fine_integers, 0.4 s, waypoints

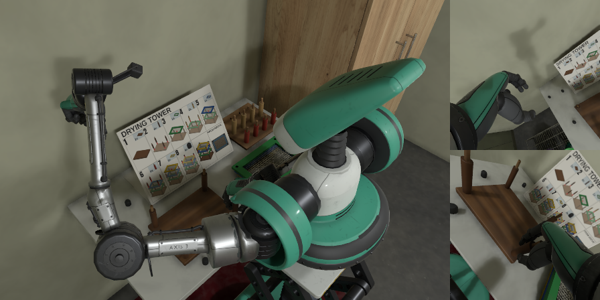R 288 17 71, 0 1 -100, 93 38 0, 18, tips 15 28 124, 24 60 126, 7 62 125, -10 43 56, -22 41 51. L 465 339 525, 0 1 -100, -100 6 0, 53, tips 15 -13 124, 24 -81 125, 7 -81 125, -10 -40 66, -22 -39 60. Base. Camera -228 598 1139, 49 -50 -71, -70 -71 2
28757,1656,7105,-17537,-26031,-120,1784,1463,2822,12417,2378,6033,12557,719,6180,12538,-996,4324,5559,-2182,4132,5096,46495,33930,52454,-21508,22782,110,5285,1499,-1310,12439,2373,-8083,12513,659,-8107,12526,-997,-4012,6622,-2151,-3923,5976,0,0,0

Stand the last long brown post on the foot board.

28745,1674,8142,-17534,-26037,-138,3903,1459,1675,12416,2374,7467,12553,701,7508,12534,-996,4124,5959,-2182,4082,5346,44665,26400,45885,-19500,24533,-104,5311,1511,-1274,12438,2372,-8109,12514,657,-8143,12527,-1002,-4017,6583,-2130,-3930,5973,3,-11,-2
